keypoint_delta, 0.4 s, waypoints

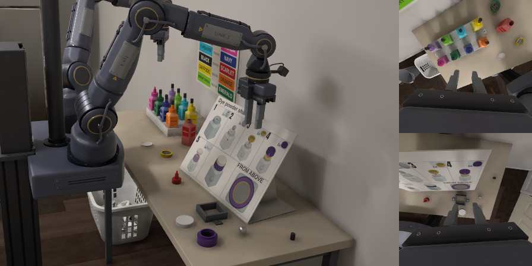R 179 442 1267, 0 100 0, 57 0 -82, 34. L -143 430 2012, 0 100 -1, -12 -1 -99, 30. Base. Camera 1582, 2 36 93, 100 -6 0

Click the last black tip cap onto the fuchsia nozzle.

R584595414525500510476500492 L501500500 B500500500
